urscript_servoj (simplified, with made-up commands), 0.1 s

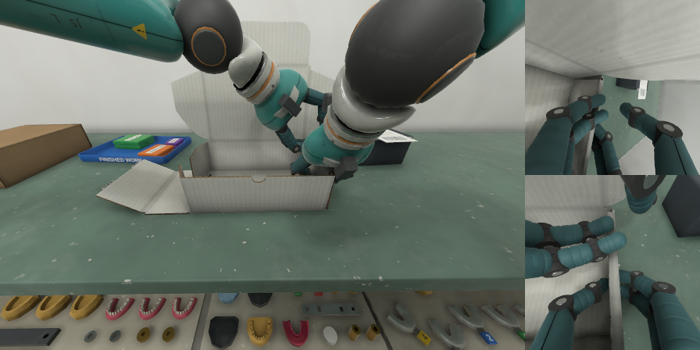R joints 111 42 -119 118 -137 60 29, 490 -101 893, 62 -2 -78, 3 -100 6, 6, tips 0 -11 144, 12 12 145, -12 11 146. L joints 87 39 -82 96 -121 28 22, 533 -104 962, 40 -70 -59, 14 -59 80, 17, tips 0 19 145, 12 -17 147, -12 -13 145. Torso joints 482. Base. Head 0 30. Camera 196 1 1063, 87 0 -50, 0 -100 0
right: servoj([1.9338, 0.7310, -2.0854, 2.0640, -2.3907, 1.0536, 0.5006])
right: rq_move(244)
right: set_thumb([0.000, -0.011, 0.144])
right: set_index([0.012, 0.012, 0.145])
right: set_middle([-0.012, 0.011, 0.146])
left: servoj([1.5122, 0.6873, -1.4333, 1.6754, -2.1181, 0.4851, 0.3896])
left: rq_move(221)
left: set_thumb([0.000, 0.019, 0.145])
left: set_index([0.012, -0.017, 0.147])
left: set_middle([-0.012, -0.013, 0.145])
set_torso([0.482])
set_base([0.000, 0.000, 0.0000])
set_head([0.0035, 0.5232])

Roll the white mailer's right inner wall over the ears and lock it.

right: servoj([1.9412, 0.7382, -2.0849, 2.0677, -2.3883, 1.0518, 0.4977])
right: rq_move(255)
right: set_thumb([0.000, -0.005, 0.141])
right: set_index([0.012, 0.009, 0.144])
right: set_middle([-0.012, 0.006, 0.144])
left: servoj([1.5072, 0.6848, -1.4374, 1.6726, -2.1254, 0.4942, 0.3860])
left: rq_move(160)
left: set_index([0.012, -0.028, 0.150])
left: set_middle([-0.012, -0.063, 0.148])
set_torso([0.480])
